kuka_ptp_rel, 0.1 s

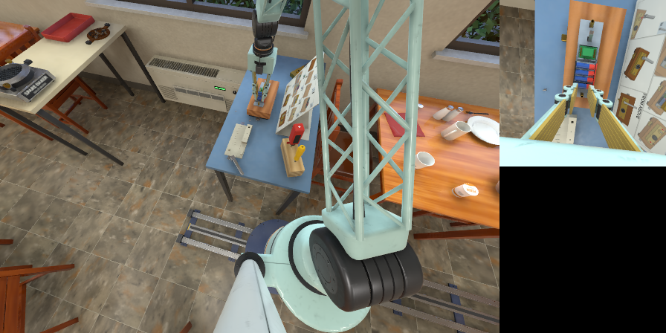R joints -15 47 99 0 34 27, 808 203 116, 0 0 -100, -21 -98 0, 28. Torso joints 235. Base. Camera 41 214 792, 43 3 -90, 6 -100 0

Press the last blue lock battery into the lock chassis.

PTP_REL {A1 0.01, A2 0.18, A3 -0.08, A4 0.00, A5 -0.11, A6 -0.01}
